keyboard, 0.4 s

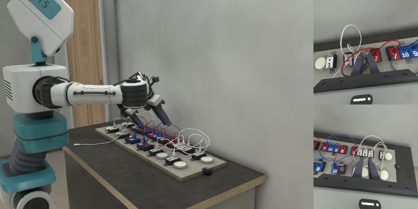R 36 374 1343, 48 82 31, 56 -2 -83, 18. L -106 496 1707, 49 81 34, 56 1 -83, 19. Base. Camera 554, -1 21 98, 100 3 0

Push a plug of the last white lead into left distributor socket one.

L> a21 r34 s14 k1 j2
